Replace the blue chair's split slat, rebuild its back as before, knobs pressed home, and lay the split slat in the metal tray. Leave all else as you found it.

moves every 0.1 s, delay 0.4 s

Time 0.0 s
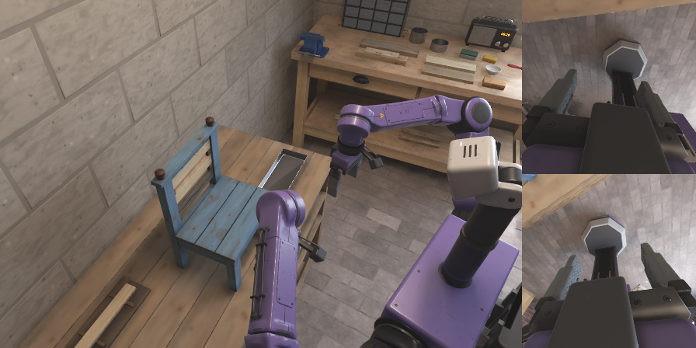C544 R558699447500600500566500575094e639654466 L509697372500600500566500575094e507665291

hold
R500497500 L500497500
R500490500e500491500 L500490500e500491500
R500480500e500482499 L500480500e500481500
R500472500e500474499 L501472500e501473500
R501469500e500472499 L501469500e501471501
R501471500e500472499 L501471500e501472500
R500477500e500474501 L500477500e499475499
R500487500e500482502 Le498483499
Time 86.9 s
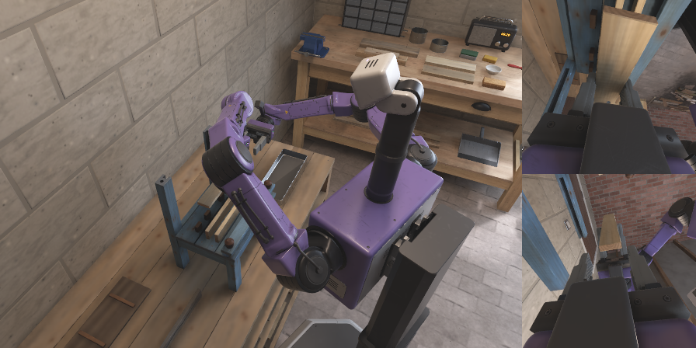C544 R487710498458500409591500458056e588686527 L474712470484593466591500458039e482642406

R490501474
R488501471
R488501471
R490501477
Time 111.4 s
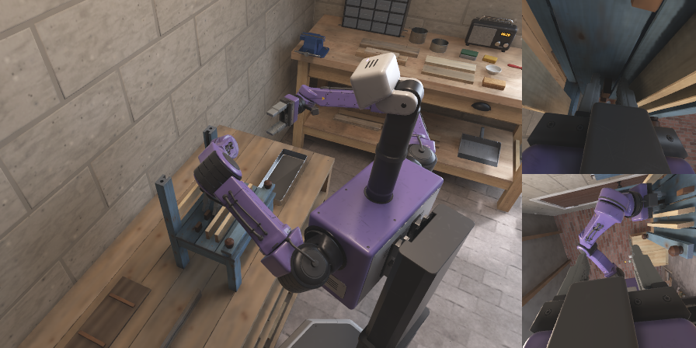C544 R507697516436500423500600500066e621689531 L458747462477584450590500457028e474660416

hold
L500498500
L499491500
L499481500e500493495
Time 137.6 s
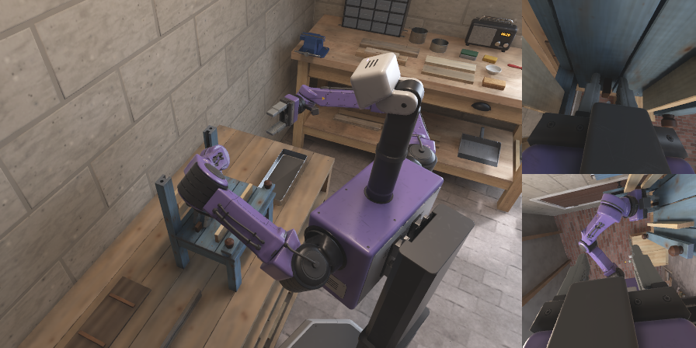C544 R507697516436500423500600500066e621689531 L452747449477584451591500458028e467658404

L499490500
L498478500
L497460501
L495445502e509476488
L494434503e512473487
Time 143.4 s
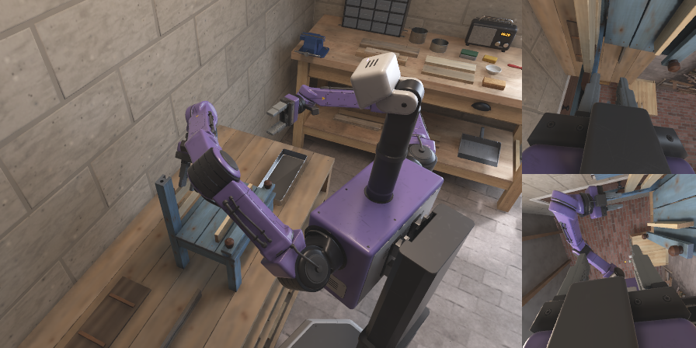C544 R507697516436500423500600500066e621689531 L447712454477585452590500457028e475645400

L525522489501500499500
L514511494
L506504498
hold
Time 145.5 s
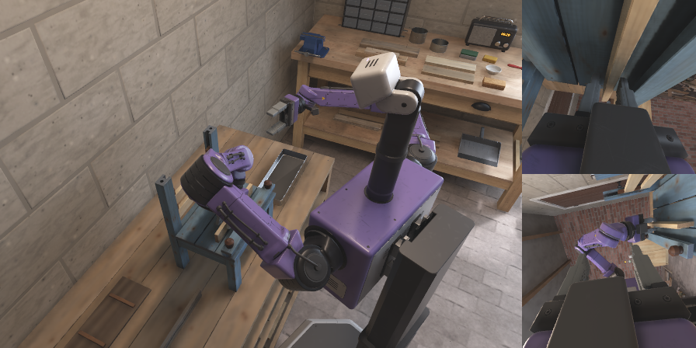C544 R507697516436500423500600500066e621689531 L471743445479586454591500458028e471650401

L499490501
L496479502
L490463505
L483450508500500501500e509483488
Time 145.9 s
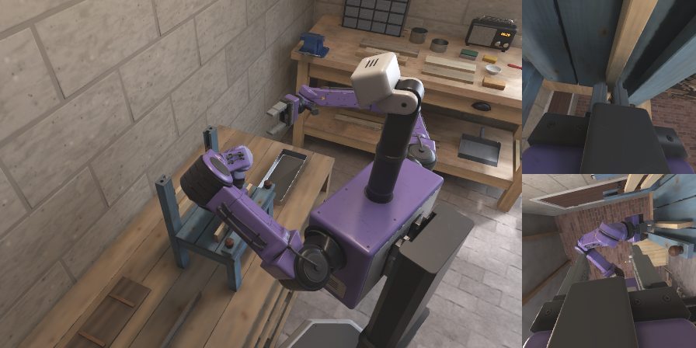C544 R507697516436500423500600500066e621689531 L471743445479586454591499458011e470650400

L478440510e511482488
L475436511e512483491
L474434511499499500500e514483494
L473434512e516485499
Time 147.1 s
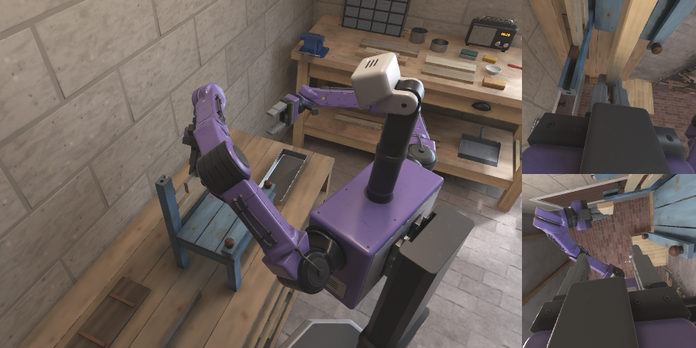C544 R507697516436500423500600500066e621689531 L451693453479586453591499458011e481637397

L485507506
hold
L499502500
hold
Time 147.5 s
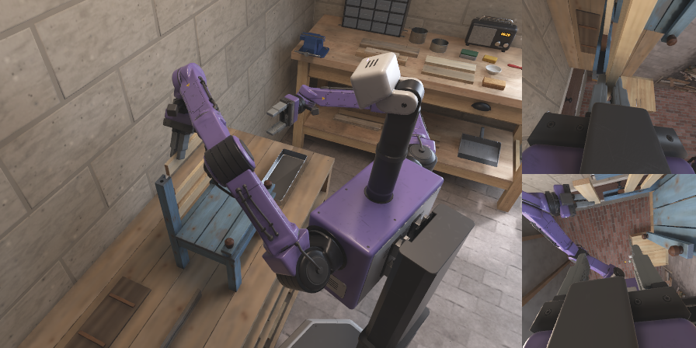C544 R507698516436500423500600500066e621689531 L438685459479585452591499459011e482643408

hold
hold
L500502500500501500500
L500505501
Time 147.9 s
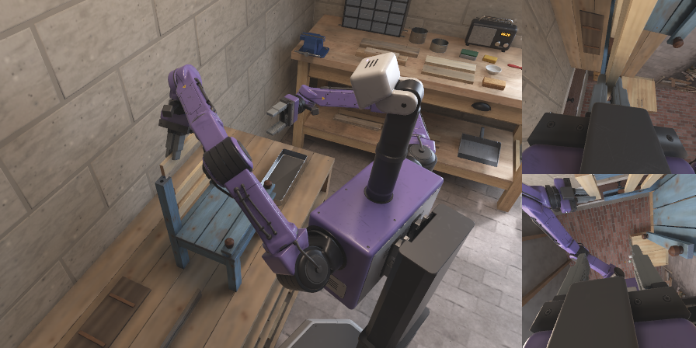C544 R507697516436500423500600500066e621689531 L436686460478585453591500458011e482644409

L500506501
L501506501
L501505500
L501504500
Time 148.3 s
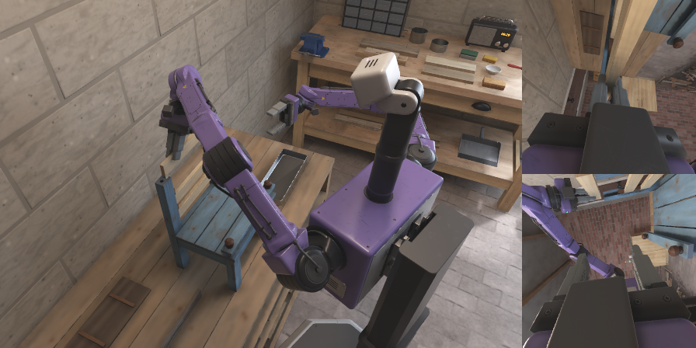C544 R507697516436500423500600500066e621689531 L436686460478585453591500458011e482644409

L500504500501500500500
L500505501e494503497
L500508500502500499500e493503495
L500512500502500499500e492503494
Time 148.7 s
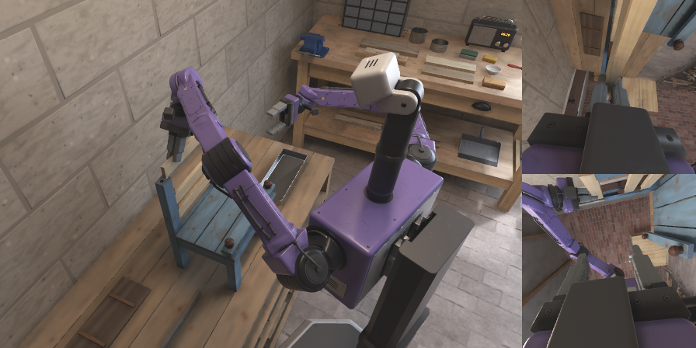C544 R507697516436500423500600500066e621689531 L437688460478585453591500458011e481645409

L500518499e492504495
L500522500
L500528500
L500530500
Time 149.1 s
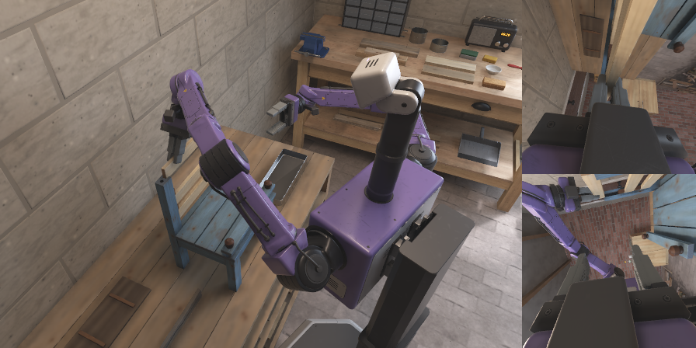C544 R507697516436500423500600500066e621689531 L437691460478586454591500458011e479645408

L500526499
L500519500
L500510500
hold
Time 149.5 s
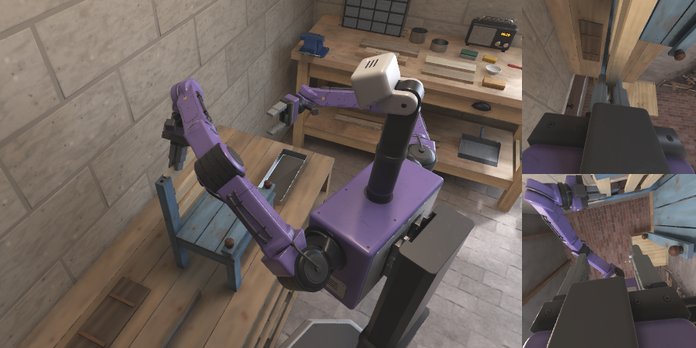C544 R507697516436500423500600500066e621689531 L437698460479586454591500458011e477647407

hold
hold
hold
L500501500500500500540
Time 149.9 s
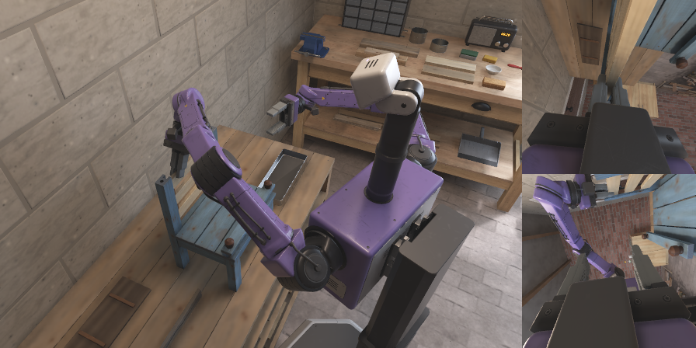C544 R507697516436500423500600500066e621689531 L437704460479586455591500458011e475649406

L500501500500500500540
L500501500500500500540
L500500500500500500513
hold
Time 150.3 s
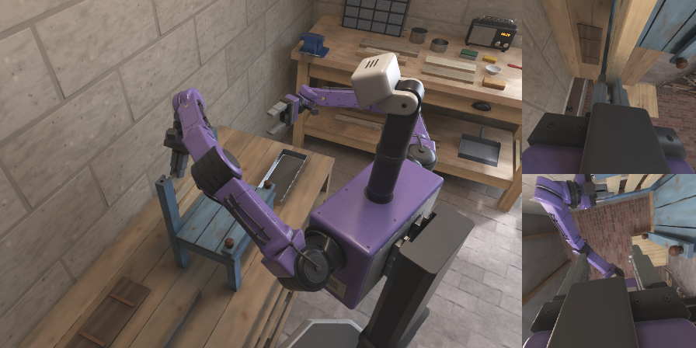C544 R507697516436500423500600500066e621689531 L437704460478586455591500458012e475649406

hold
L500495500
L500486500
L503478498
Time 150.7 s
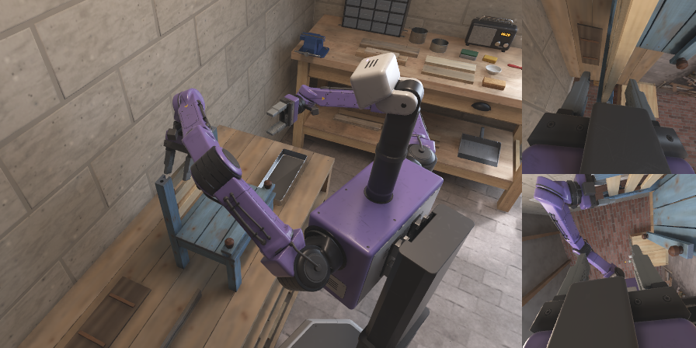C544 R507697516436500423500600500066e621689531 L437704460478586455591500458056e475649406

L510475494
L522477488501500499500e507481483
L535481482e507475473
L546492477502500498500e506474466
L551508473502500499500e504477463
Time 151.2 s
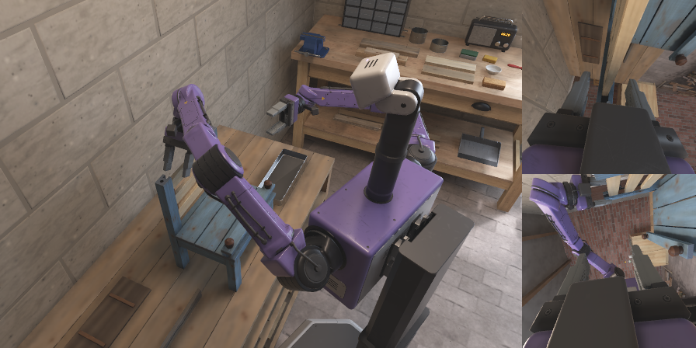C544 R507697516436500423500600500066e621689531 L437700460478586455591500458056e476647406

L553525472503499498500e501485466
L551538474e497493471
L549545476502499498500e494498477
L547548477502500498500e492502483
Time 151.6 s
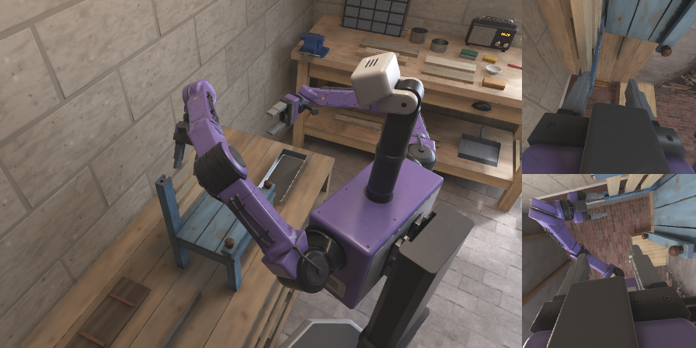C544 R507697516436500423500600500066e621689531 L450695454479588457590500457056e479638396

L546548477503500498500e491503487
L544547477e492504491
L539541480502500498500
L531533484
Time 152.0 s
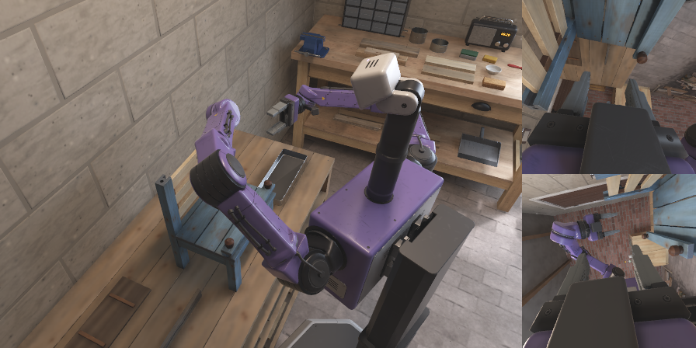C544 R507697516436500423500600500066e621689531 L465707446480589459591501458056e479636389

L521521490
L511511494501500499500
hold
hold
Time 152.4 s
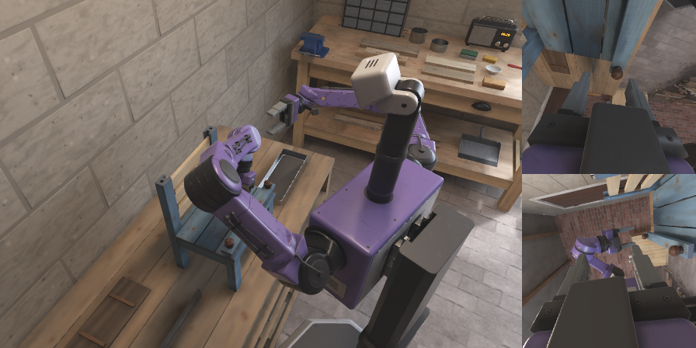C544 R507697516436500423500600500066e621689531 L479722439481590461591501458056e476637386

L500500500
hold
L501501502
L503507506502499499500
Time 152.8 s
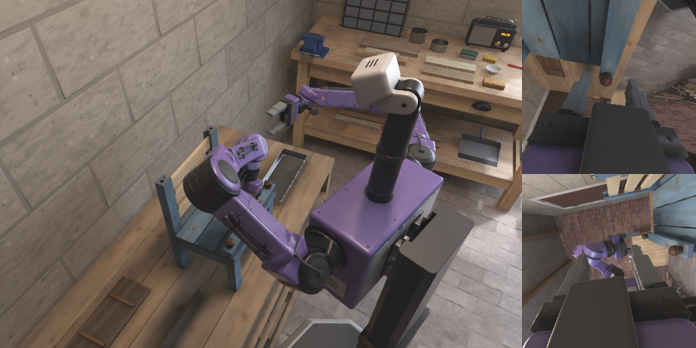C544 R507697516436500423500600500066e621689531 L483726437482591462591500458056e476638386

L506514513505499497500
L511525523509499495500
L514533529512500494500e485521516
L513537527511500495500e485522516
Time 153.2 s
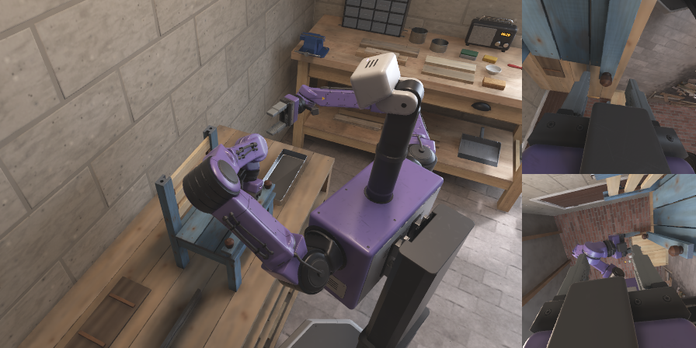C544 R507697516436500423500600500066e621689531 L483726438482591462591500458056e476638386

L510535520509500496500e487521514
L505530511e491516512
L502524505
L501516501
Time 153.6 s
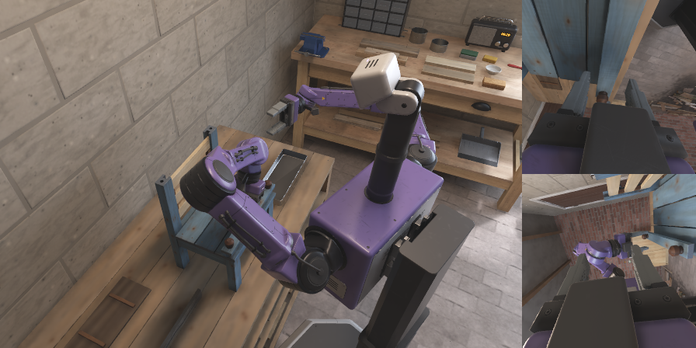C544 R507697516436500423500600500066e621689531 L486734445487595470591500458056e473641389

hold
hold
hold
hold
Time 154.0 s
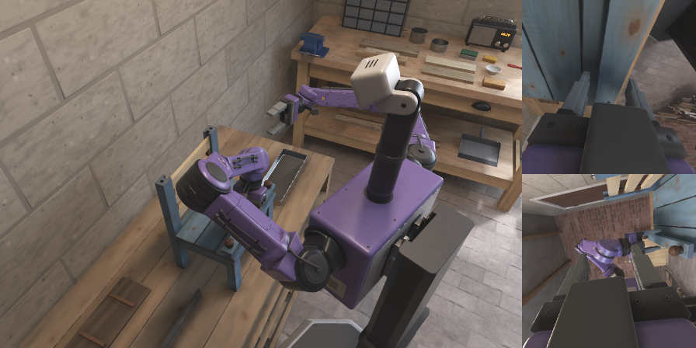C544 R507697516436500423500600500066e621689531 L488745449490596476591499458056e469648395

L500500499500500500460
L500500500500500500460
L500500500500500500460
L500500500500500500490
L499495500500500500490
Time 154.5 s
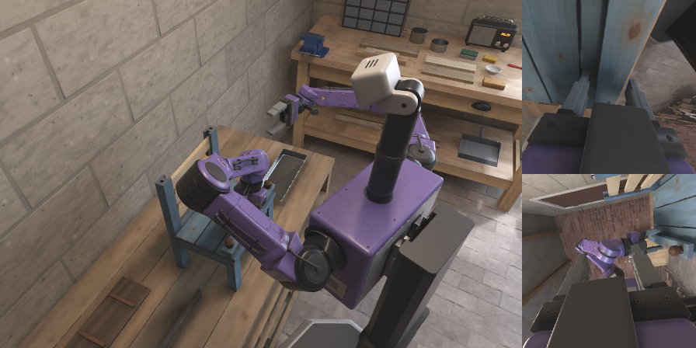C544 R507697516436500423500600500066e621689531 L488745449490597476591500458042e469648395

L497487501500500500490
L491474504
L483462508e503490487
L475452512e504489486
L469446515e505489488
